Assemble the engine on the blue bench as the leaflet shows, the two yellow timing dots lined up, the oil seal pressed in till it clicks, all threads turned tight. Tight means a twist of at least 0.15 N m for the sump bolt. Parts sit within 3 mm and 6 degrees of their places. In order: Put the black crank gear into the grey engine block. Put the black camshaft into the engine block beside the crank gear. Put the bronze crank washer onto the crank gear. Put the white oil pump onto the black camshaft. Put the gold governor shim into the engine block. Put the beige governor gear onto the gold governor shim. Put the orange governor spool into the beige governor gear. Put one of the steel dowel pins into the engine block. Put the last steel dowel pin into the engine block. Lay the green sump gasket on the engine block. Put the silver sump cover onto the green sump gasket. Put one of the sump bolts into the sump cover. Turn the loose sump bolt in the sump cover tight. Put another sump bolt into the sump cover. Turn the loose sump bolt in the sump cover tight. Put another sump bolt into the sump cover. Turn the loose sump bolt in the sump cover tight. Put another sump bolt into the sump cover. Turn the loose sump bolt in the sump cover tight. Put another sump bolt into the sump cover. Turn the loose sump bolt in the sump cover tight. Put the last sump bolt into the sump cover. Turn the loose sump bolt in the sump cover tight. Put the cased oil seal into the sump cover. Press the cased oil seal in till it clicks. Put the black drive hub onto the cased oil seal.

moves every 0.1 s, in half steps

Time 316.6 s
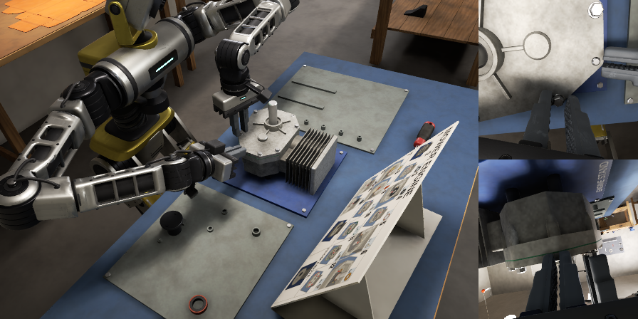C543 R488661434561537570425500566005e389626370 L487659449500600500428500431016e518599514

L501498502500380500500
L501500502500380500500
L500500500500388500500e487470506
L500500500500430500500
hold
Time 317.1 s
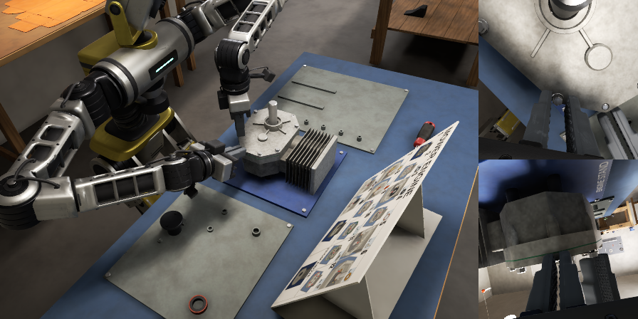C543 R488661434561537570425500566005e389626370 L487659449500600500517500401016e515592514

L502500501
L502500499498500501500
hold
L501500502500500500500
L501500502500500500484
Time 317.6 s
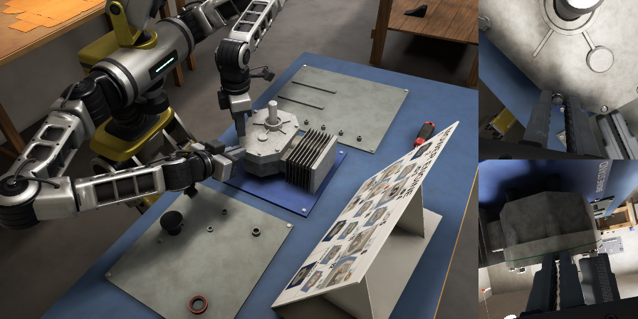C543 R488661434561537570425500566005e388626370 L487659449500600499518499402016e515592515

hold
hold
hold
L500500500500506500500
L500500500500532500500
L500500500500564500500
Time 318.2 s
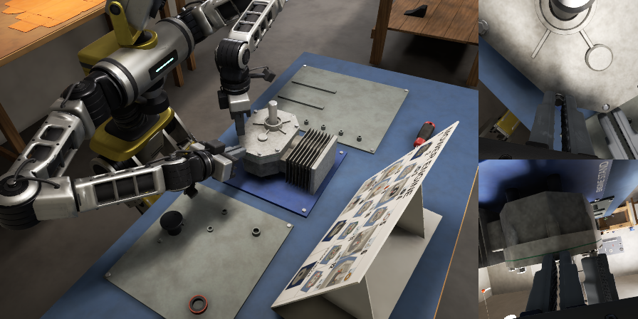C543 R488661434561537570425500566005e388626370 L487659449500600499508499400009e516593515

L500500500500592500500
L500500500500610500500
L500500500500618500500
L500500500500620500500
L500500500500620500500
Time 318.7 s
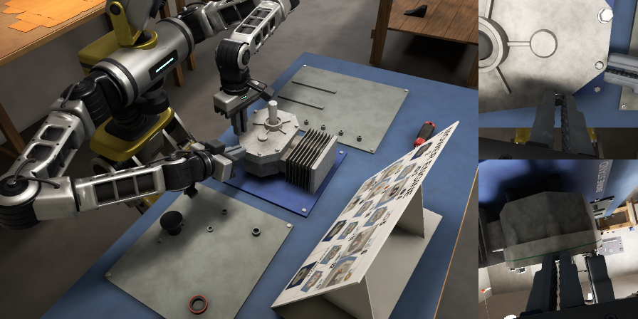C543 R488661434561537570425500566005e388626370 L487659449500600499421500439009e519600514

L501500502499620498500e506518498
L502500501499620498500
L502500501500620500500
L502500501500620500500
L502500501500620500500
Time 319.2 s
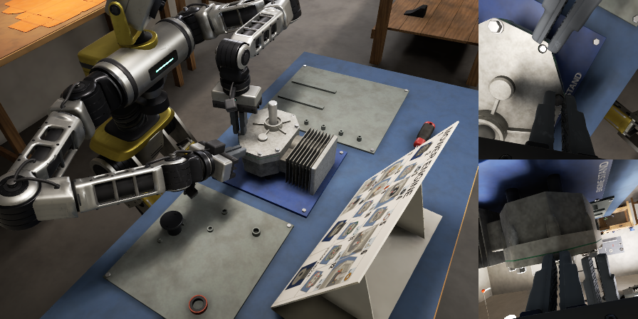C543 R488661434561537570425500566005e388626370 L487659449500600499411500546009e521607513

L502500501501620498500
L502500501499620498500
L502500501499620498500e501510498
L504500501499620498500
L504500499501620498500
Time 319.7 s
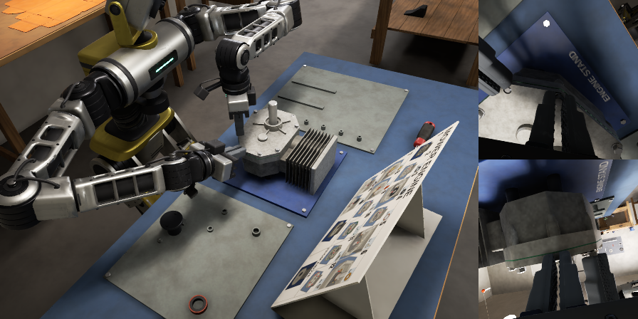C543 R488661434561537569425500566005e389626370 L487659449500600499503501600009e522611513

L504500499502618499500
L504500499499618498500
L504500499498620499500
L504500499499620498500
L504500499499620498500
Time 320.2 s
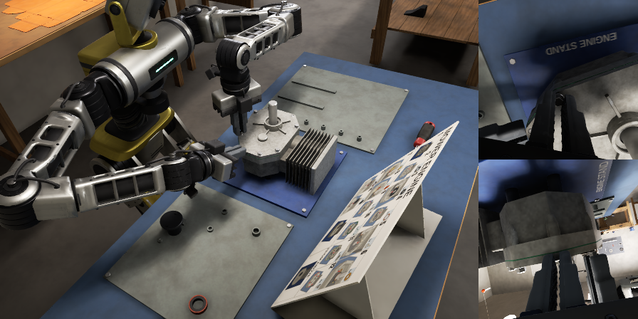C543 R488661434561537569425500566005e388626370 L487659449500600499591500541009e522616511

L502500499499620498500
L502500499499612498500
L501500498500570500500
L501500498500526500500
hold
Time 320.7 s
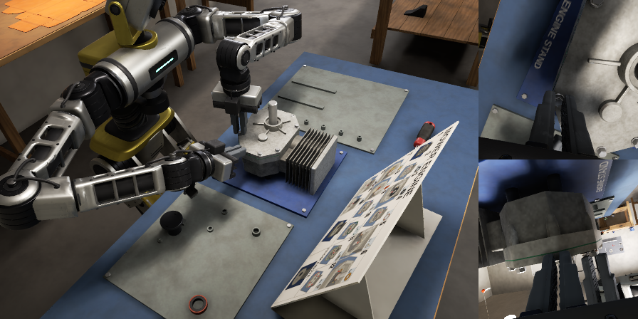C543 R488661434561537569425500566005e388626370 L487659449500600500594500466009e522618511

hold
L502500499498498501510
L502500499498498501507
hold
hold
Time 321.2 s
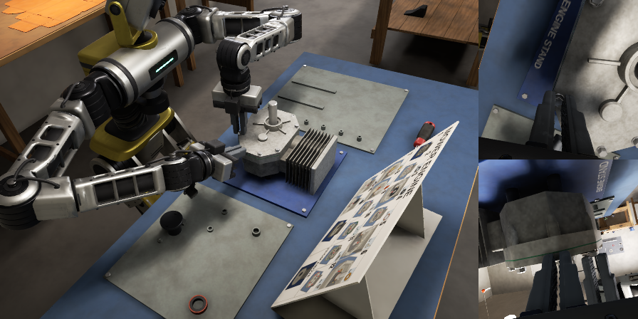C543 R488661434561537569425500566005e388626370 L487659449500600499594500466011e522619511

hold
hold
L500500500500494500500
L500500500500468500500
L500500500500436500500e498484501
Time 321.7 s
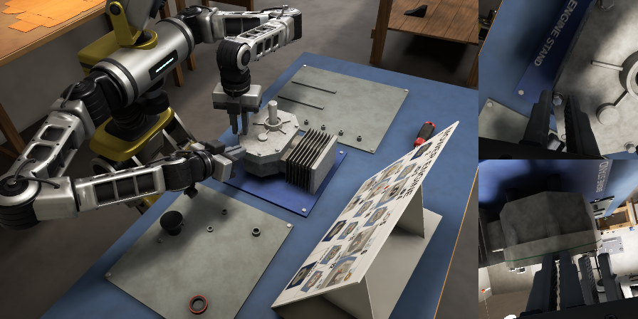C543 R488661434561537570425500566005e388626370 L487659449500600499598500482016e522618511

L500500500500408500500
L500500500500390500500
L501500502501382502500
L501502502501380502500
L502502499500380500500
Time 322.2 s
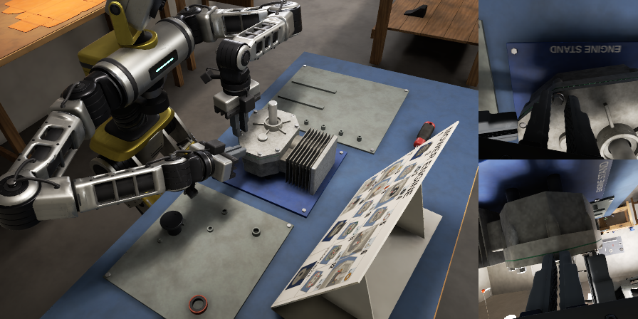C543 R488661434561537570425500566005e388626370 L487659449500600500565500576016e522614512

L500500500500380500500
L500500500498380501500
L501500502498380501500
L501500502500380500500e497478505
L500500500501380502500
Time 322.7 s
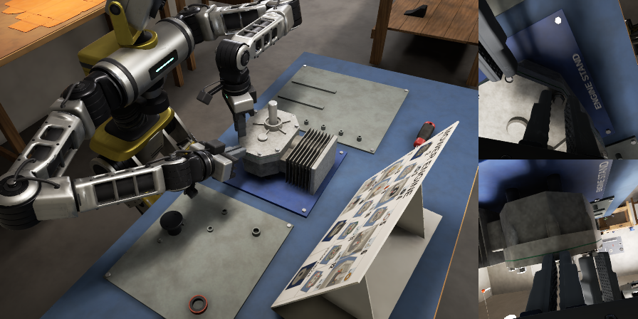C543 R488661434561537570425500566005e388626370 L487659449501600500459500591016e521610512

L500500500499380502500
L502500499498380501500
L502500501500380500500
L501500502501380502500
L500500500500380500500e493474504
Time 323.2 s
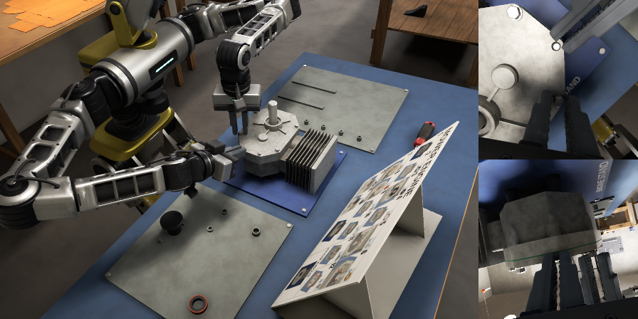C543 R488661434561537570425500566005e388626370 L487659449500600499400500502016e520605513

L500500500500380500500
L500500500500380500500
L501500502498380501500
L502500499498380501500
L500500500501380502500e488470503
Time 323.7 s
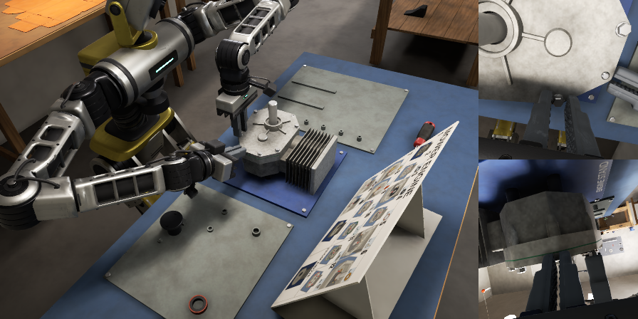C543 R488661434561537570425500566005e388626370 L487659449500600499455499411016e518599514

L500500500501380502500
L501500502500388500500
L501500502500430500500
hold
hold
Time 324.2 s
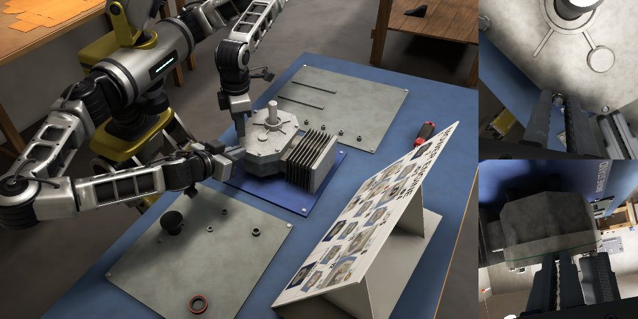C543 R488661434561537570425500566005e388626370 L487659449500600499518499402016e516593515

L502502499500500500500
hold
L501500502500500500484
hold
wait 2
L500500500500506500500
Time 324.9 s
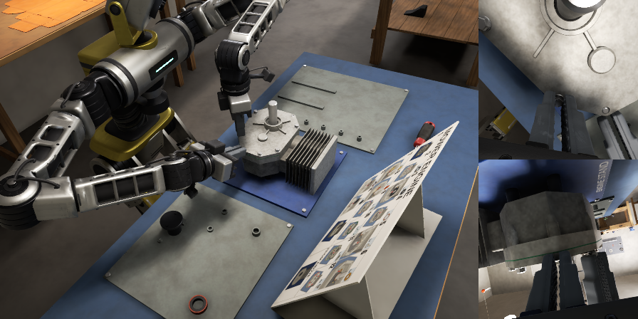C543 R488661434561537570425500566005e388626370 L487659449500600499518499402009e516593515

L500500500500532500500
L500500500500564500500
L500500500500592500500
L500500500500610500500
L500500500500618500500
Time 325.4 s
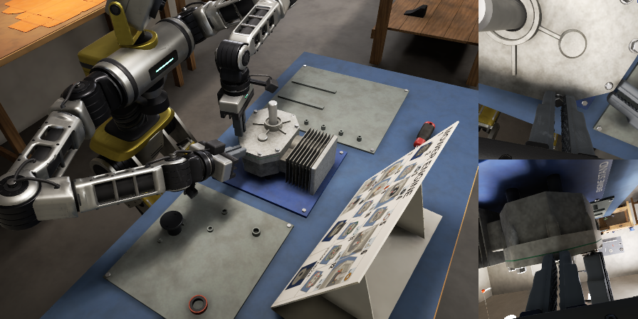C543 R488661434561537570425500566005e388626370 L487659449500600499455500411009e518598514

L500500500500620500500
L500500500500620500500
L501500502500620500500
L502500501500620500500e506518498
L502500501499620498500
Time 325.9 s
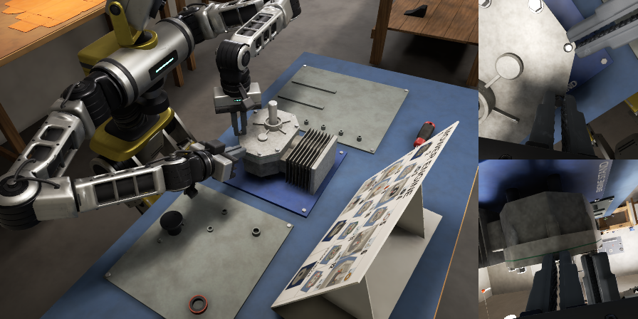C543 R488661434561537570425500566005e388626370 L487659449500600499400500503009e520605513

L502500501499620498500
L502500501499620498500
L502500501499620498500
L502500501499620498500
L502500501499620498500
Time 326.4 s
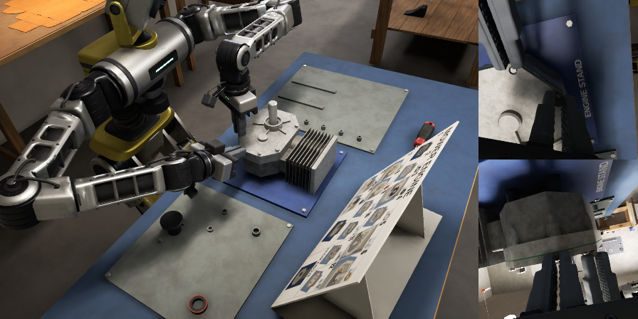C543 R488661434561537570425500566005e389626370 L487659449500600499459501591009e521611513

L504500499501620498500
L504500499501620498500
L504500499499618498500e502510499
L504500499500618500500
L504500499499620498500
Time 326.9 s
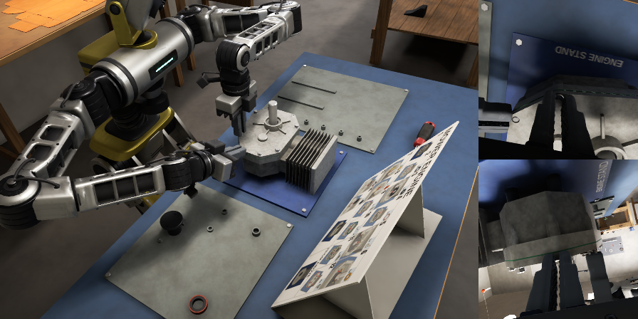C543 R488661434561537569425500566005e389626370 L487659449500600500564500577009e522615512

L504500499499620498500
L504500499499620498500
L502500499499620498500
L502500499499612498500
L501500498500570500500
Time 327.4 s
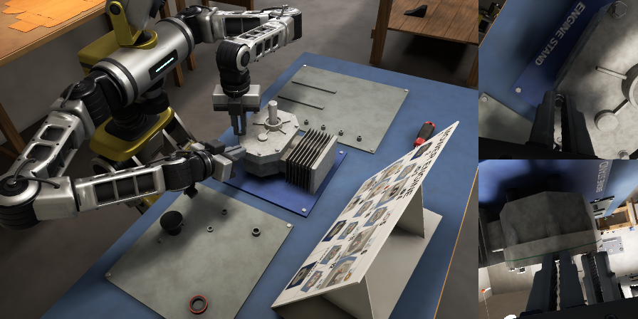C543 R488661434561537570425500566005e389626370 L487659449500600500597500477009e522618511

L501500498500526500500
hold
hold
L502500499498498501510
L502500499498498501507
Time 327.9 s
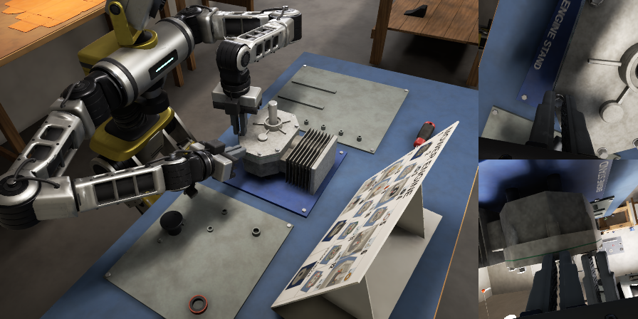C543 R488661434561537569425500566005e388626370 L487659449500600500594500466009e522619511

hold
hold
L500500500500494500500
L500500500500468500500
L500500500500436500500
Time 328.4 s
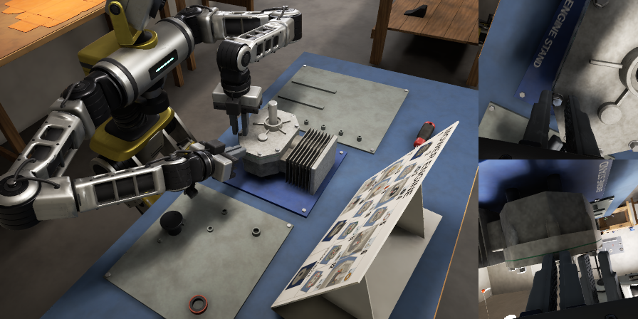C543 R488661434561537570425500566005e388626370 L487659449500600499597500476016e522618511

L500500500500408500500e499482502
L500500500500390500500
L502500501500382500500
L501500502499380502500
L500500500499380502500
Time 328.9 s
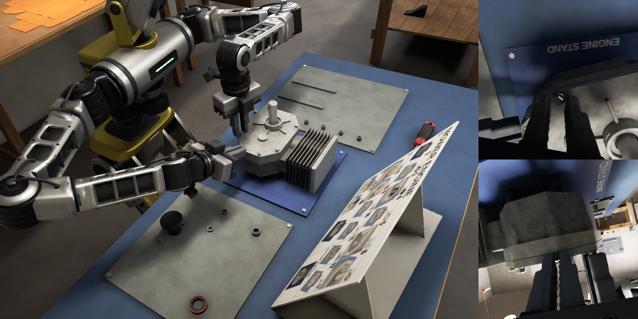C543 R488661434561537570425500566005e388626370 L487659449500600499573500569016e522615512

L500500500500380500500
L500500500500380500500
L500500500501380502500
L501498502499380502500e497478505
L502498501498380501500
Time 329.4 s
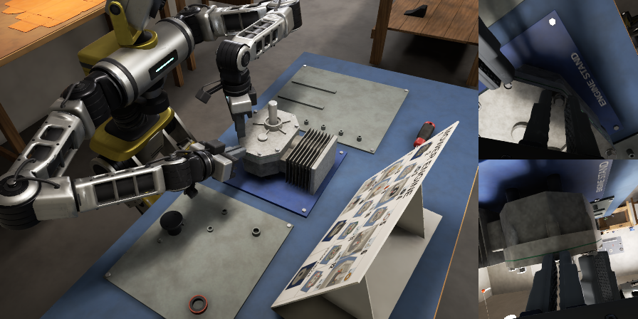C543 R488661434561537570425500566005e389626370 L487659449500600499469501595016e521610512

L501500502500380500500
L500502500501380502500
L500500500500380500500
L502498501500380500500
L500500500498380501500
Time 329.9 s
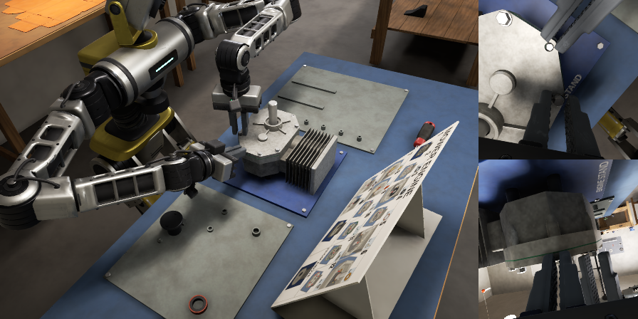C543 R488661434561537570425500566005e389626370 L487659449500600500401500514016e520605513

L502500499498380501500e493474504
L500500500501380502500
L500498500501380502500
L501500502500380500500
L501500502500380500500
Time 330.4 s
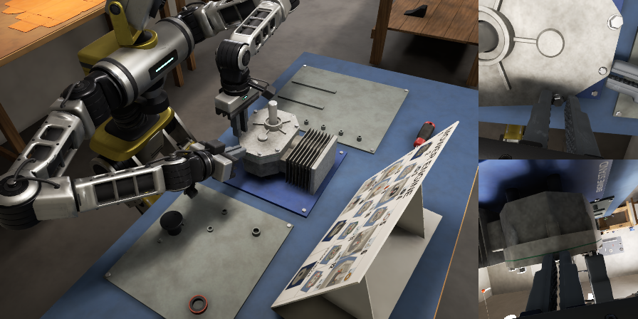C543 R488661434561537570425500566005e389626370 L487659449500600499445500416016e518599514

L500500500500380500500
L500500500500388500500e486470502
L501500502500430500500
hold
L502500499
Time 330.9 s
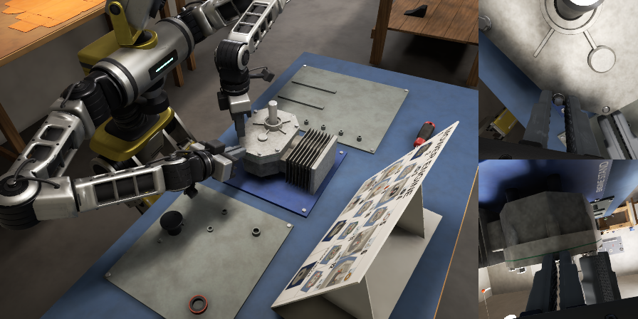C543 R488661434561537570425500566005e389626370 L487659449501600500518500402016e516594514

L502500499498500501500
hold
hold
L500500500500500500484
hold
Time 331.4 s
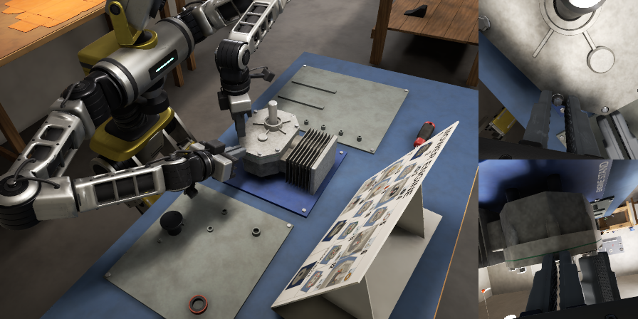C543 R488661434561537570425500566005e388626370 L487659449500600499518499402009e516594515

hold
hold
L500500500500506500500
L500500500500532500500
L500500500500564500500
L500500500500592500500
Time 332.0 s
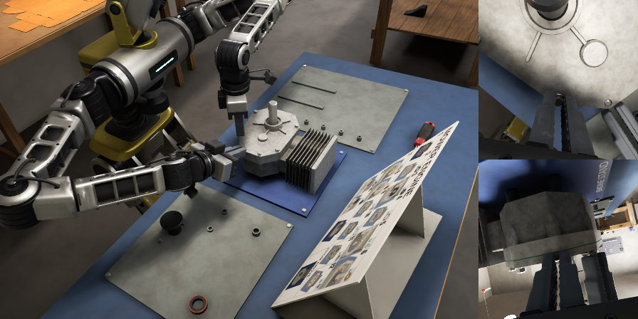C543 R488661434561537570425500566005e388626370 L487659449500600499494499400009e517595515

L500500500500610500500
L500500500500618500500
L500500500500620500500
L500500500500620500500
L502500499500620500500
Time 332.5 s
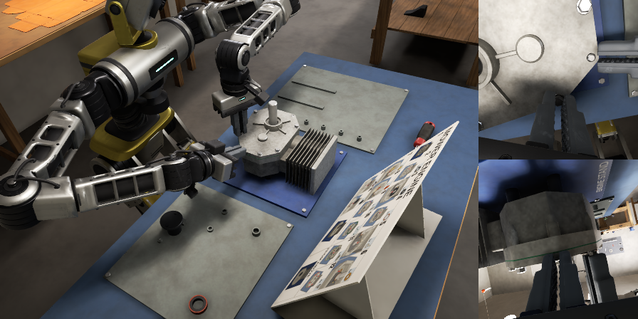C543 R488661434561537570425500566005e388626370 L487659449500600499409500459009e520603514

L502500501500620500500e503514497
L502500501499620498500
L502500501499620498500
L502500501500620500500
L502500501500620500500
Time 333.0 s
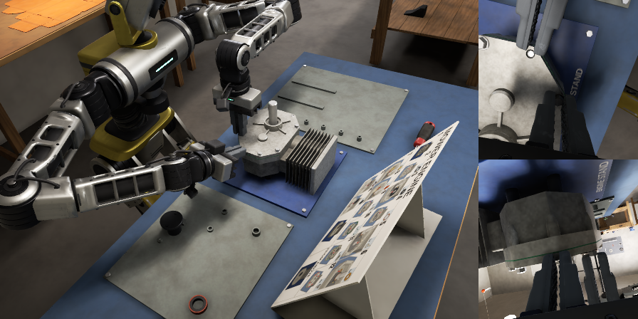C543 R488661434561537570425500566005e389626370 L487659449500600499424500564009e521608513

L502500501499620498500
L502500501499620498500
L502500499499620498500
L504500499499620498500
L504500499499620498500
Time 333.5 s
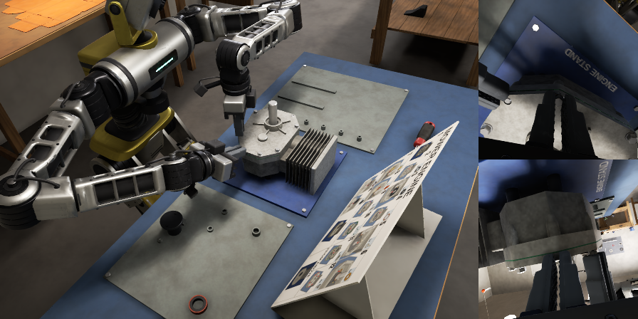C543 R488661434561537569425500566005e389626370 L487659449500600499525501597009e522613512

L504500499499618498500
L504500499499618498500
L504500499499620498500e499506496
L502500499499620498500
L502500499499620498500
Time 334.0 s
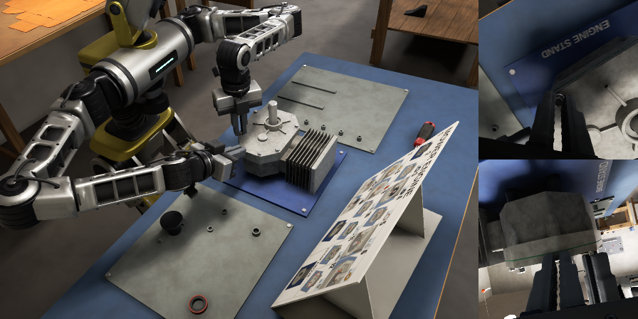C543 R488661434561537569425500566005e388626370 L487659449500600499598501520009e522617511

L502500499499612498500
L501500498499570498500
L501500498499526498500
hold
hold
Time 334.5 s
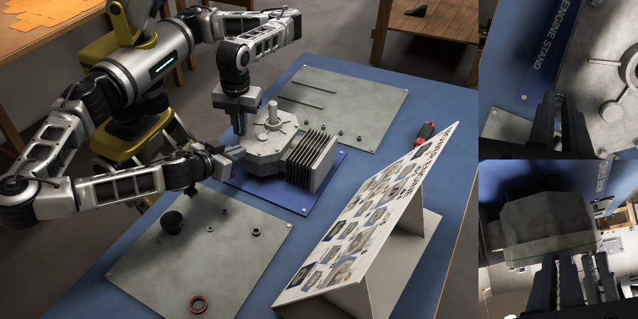C543 R488661434561537569425500566005e388626370 L487659449500600500594500466009e522618511

L502500499498498501510
L502500499498498501507
hold
L500502500500500500500
L500502500500494500500
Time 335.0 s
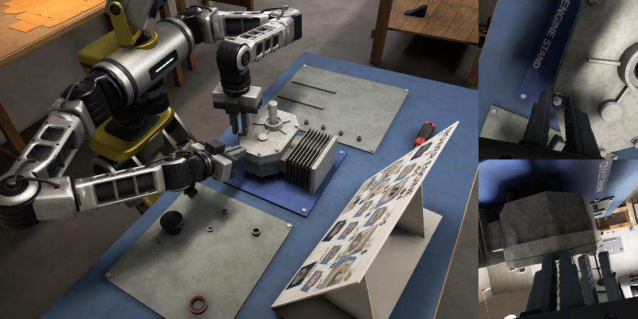C543 R488661434561537570425500566005e388626370 L487659449500600499594499466016e522618511

L500500500500468500500
L500500500500436500500
L500500500501408502500
L501500502501390502500
L502500501500382500500
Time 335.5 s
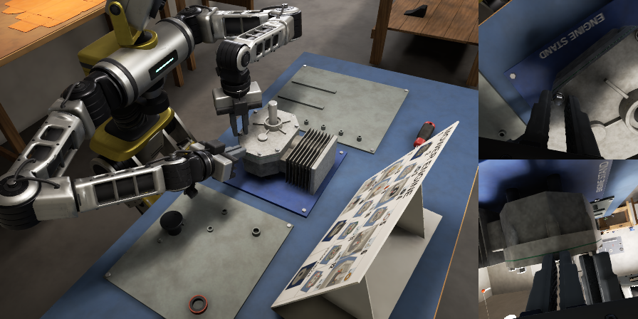C543 R488661434561537570425500566005e388626370 L487659449500600500595500530016e522617511

L500500500500380500500e499480504
L500500500498380501500
L501500502498380501500
L501500502501380502500
L500500500501380502500
